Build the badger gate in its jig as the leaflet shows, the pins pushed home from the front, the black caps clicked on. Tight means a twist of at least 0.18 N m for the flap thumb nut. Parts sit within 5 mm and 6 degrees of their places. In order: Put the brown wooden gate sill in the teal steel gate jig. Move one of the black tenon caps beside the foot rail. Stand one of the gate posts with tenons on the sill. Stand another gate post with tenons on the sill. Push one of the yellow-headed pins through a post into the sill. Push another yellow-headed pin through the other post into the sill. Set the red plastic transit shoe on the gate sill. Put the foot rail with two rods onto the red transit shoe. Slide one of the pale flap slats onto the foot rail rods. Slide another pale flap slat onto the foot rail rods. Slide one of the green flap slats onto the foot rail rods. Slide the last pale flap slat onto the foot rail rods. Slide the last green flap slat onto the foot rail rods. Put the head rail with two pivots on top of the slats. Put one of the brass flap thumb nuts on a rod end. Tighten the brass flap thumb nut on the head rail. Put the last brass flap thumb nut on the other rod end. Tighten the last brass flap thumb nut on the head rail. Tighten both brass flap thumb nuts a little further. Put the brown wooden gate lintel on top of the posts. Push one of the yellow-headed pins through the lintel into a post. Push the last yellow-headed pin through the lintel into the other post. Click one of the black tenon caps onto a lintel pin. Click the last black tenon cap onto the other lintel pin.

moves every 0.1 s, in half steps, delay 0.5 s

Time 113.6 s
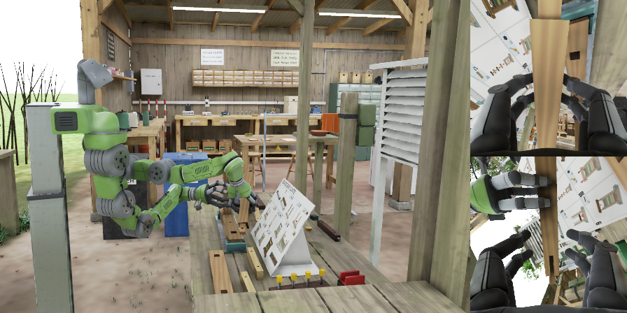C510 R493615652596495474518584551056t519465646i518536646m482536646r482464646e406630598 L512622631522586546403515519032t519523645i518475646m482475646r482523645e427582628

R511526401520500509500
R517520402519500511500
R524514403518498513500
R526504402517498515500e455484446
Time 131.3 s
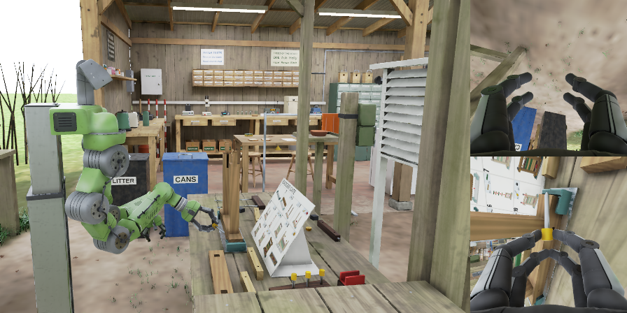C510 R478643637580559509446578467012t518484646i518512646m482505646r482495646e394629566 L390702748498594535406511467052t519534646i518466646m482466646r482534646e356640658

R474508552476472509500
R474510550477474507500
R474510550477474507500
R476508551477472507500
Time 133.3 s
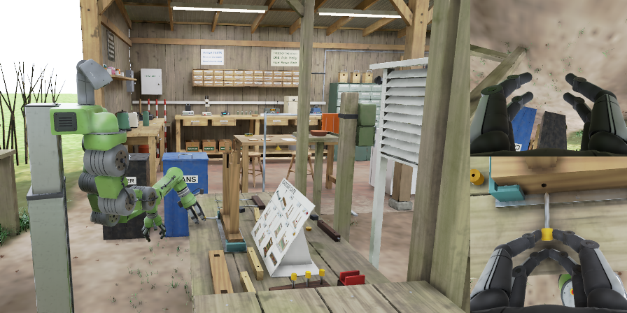C510 R459658695548587506512500401012t518484646i518512646m482505646r482495646e408607617 L390702748498594535406511467052t519534646i518466646m482466646r482534646e356640657

R502500496 L501500498
hold
hold
R506498496501498498500
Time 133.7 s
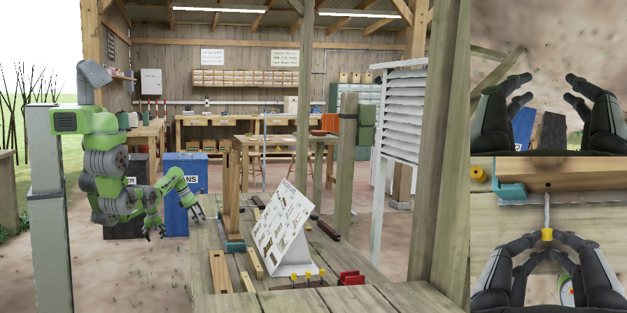C510 R459658695548588506514500401012t518484646i518512646m482505646r482495646e408607617 L390702748498594535406511467052t519534646i518466646m482466646r482534646e356640657

R511500494
R515500496501498498500
R516498499501498498500
R513498500
R509498500
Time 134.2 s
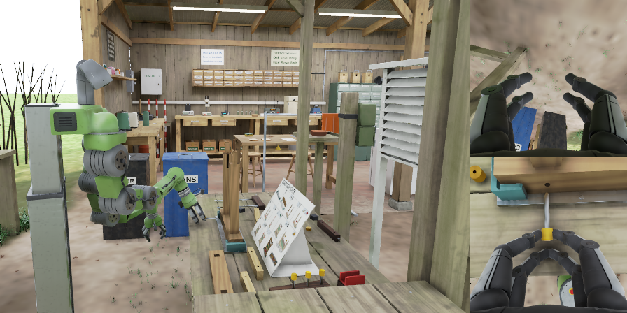C510 R459658695548588506514500401012t518484646i518512646m482505646r482495646e408607617 L390703748498594535406511467052t519534646i518466646m482466646r482534646e356640658

hold
R501498498
hold
hold
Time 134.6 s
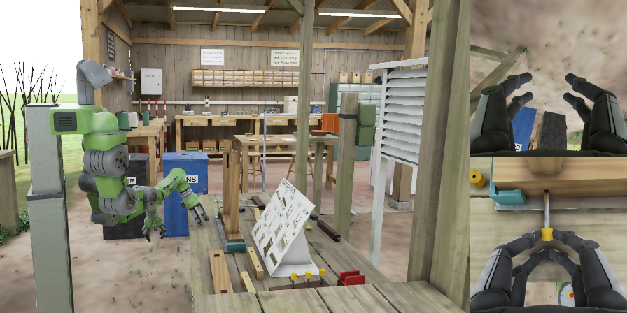C510 R463658695549587507515500401012t518484646i518512646m482505646r482495646e409607616 L390702748498594535406511467052t519534646i518466646m482466646r482534646e356640658

R507496499501500503500t500517493i500477489m500478488r500522488
R516494499500500504500t500526487i500465479m500467477r500533477
R524496500t500528484i500461475m500463473r500536473
R530498503t500528484i500461474m500463472r500537472
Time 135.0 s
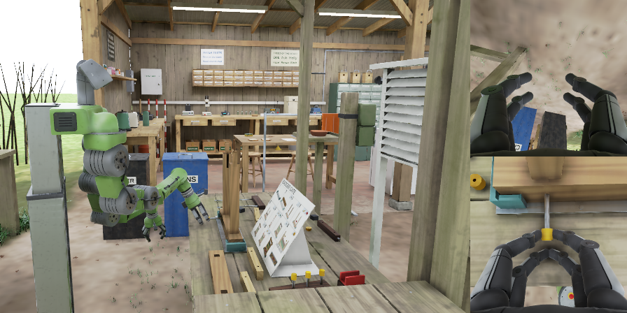C510 R464658695549587507515500401012t518484646i518512646m482505646r482495646e410607617 L390703748498594535406511467052t519534646i518466646m482466646r482534646e356640658

R536498504t500528484
R535496505
R533498505
R530498503
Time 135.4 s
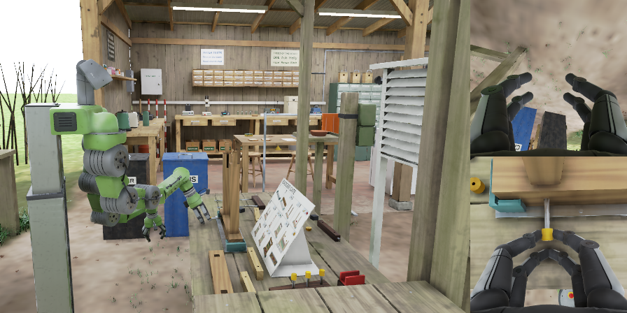C510 R466658695547588507515500401011t518485646i518512646m482505645r482495645e411606617 L390702748498594535406511467052t519534646i518466646m482466646r482534646e356640658

R520498500
R512498499
hold
R503498499
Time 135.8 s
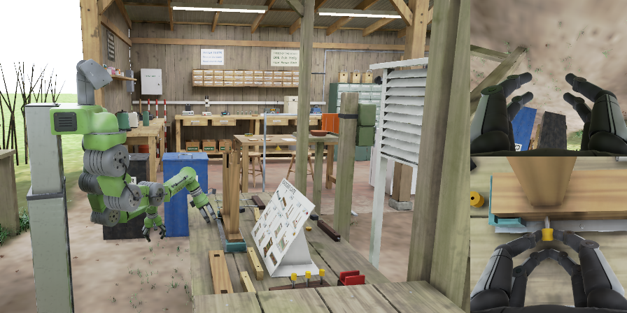C510 R474658696547588507515500401011t518485646i518512646m482505645r482495645e415604620 L390703748498594535406511467052t519534646i518466646m482466646r482534646e356640658

hold
hold
Rt500515494i500478490m500479489r500521489 L501498498
Rt500501500i500499500m500499500r500501500
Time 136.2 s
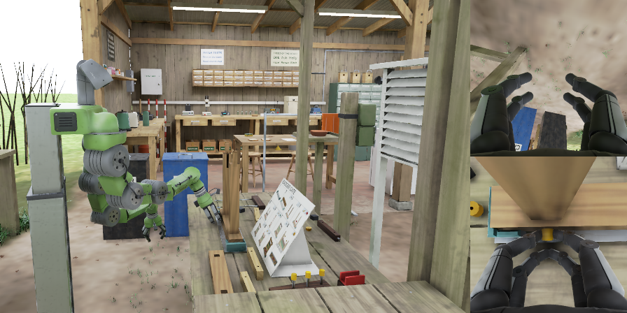C510 R478658697547588507515500401011t518485646i518512646m482505645r482495645e418602621 L390702748498594535406511467052t519534646i518466646m482466646r482534646e356640657

Rt500499500i500501500m500501500r500499500
R504498497t500499499i500502500m500501499r500499499
Rt500499499i500502500m500501499r500499499
R504498497500500500500t500498499i500503500m500502499r500498499
Rt500491500i500510501m500513500r500488500
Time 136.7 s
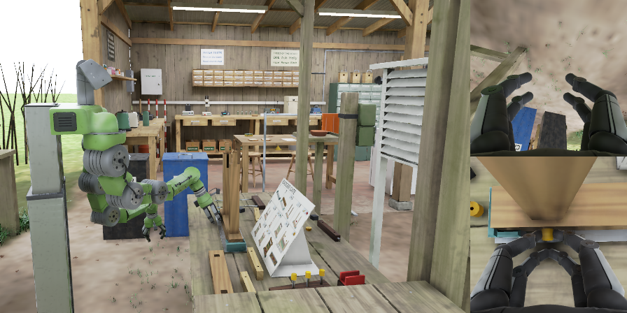C510 R478658697547588507515500401011t518485646i518512646m482505646r482495646e418602622 L390702748498594535406511467052t519534646i518466646m482466646r482534646e356640658

Rt500486501i500517501m500518501r500482501
Rt500491501i500519501m500516501r500484501
Rt500495501i500518502
Ri500514501
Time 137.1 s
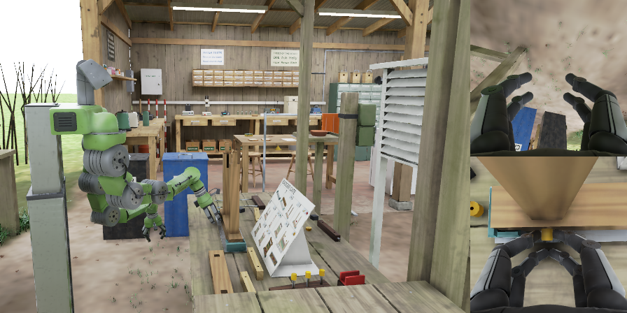C510 R478658697547588507515500401015t518482646i518513645m482508646r482492646e418602621 L390702748498594535406511467052t519534646i518466646m482466646r482534646e356640658

Rt500501500i500507501r500498500
Rt500505499i500494500m500493498r500507498
Rt500516496i500478495m500479493r500521493
Rt500525491i500464487m500466485r500534485
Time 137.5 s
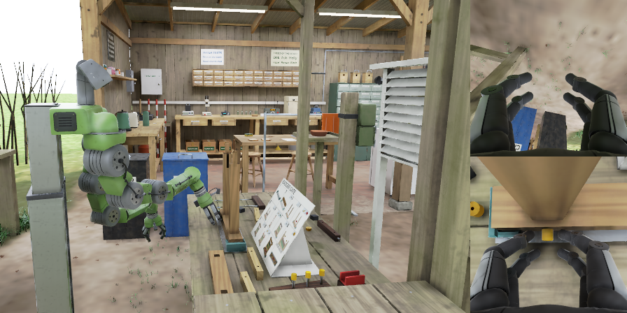C510 R478658697546588507515500401038t518471646i518525645m482524646r482476646e418602622 L390702748499594535406511467052t519534646i518466646m482466646r482534646e356640657

Rt500496502i500503502m500509503r500491503
R495490497t500488504i500516506m500520507r500480507
R486478496t501486504i500519505
R476458491t501494501i500515502
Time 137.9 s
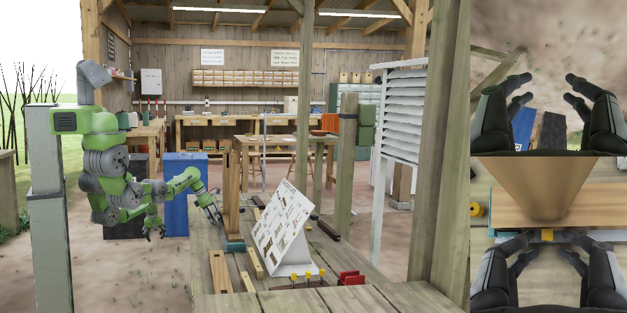C510 R478658697546588507515500401038t518474646i518528645m482522645r482478645e418602622 L390702748499594535406511467052t519534646i518466646m482466646r482534646e356640657

R466438484t500499500i500503500
R470438464500504496500t500502500i500498500
R488458430497510492500i500496500
R505478405496514489500
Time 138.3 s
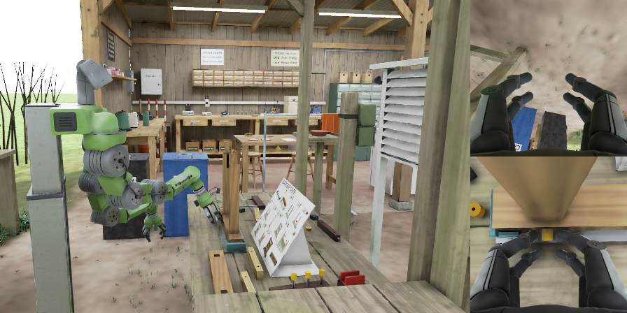C510 R478657697547588507515500401033t518475647i518523646m482522646r482478646e418602621 L390702748498594535406511467052t519534646i518466646m482466646r482534646e356640657

R514486394494514489500
R518490391494516489500
R519490389495516487500
R519492389495516487500
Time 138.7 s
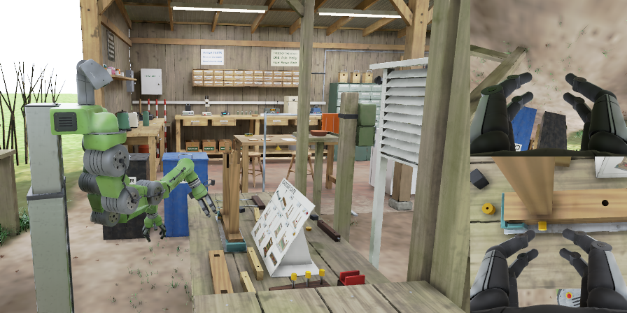C510 R472645691549587507513500401041t519472647i518529647m482526647r482473647e414602617 L390702748499594535406511467052t519534646i518466646m482466646r482534646e356640657

R517492389495516487500
R519490389495516487500
R521490390495516487500
R525490390495518487500
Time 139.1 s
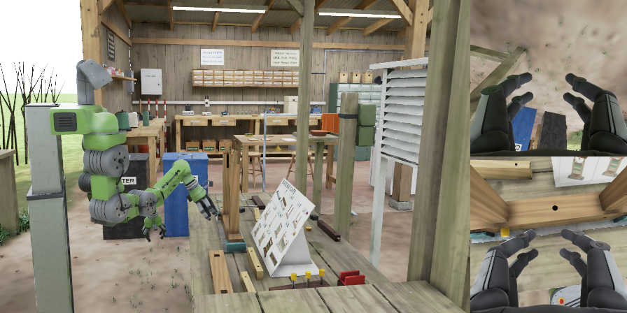C510 R475642669556583499503497400039t519473647i518528647m482527647r482473647e410608603 L390702748499594535406511467052t519534646i518466646m482466646r482534646e356640658

R530490390493518486500
R534492394493516486500
R540492397495516487500
R548490399495516487500
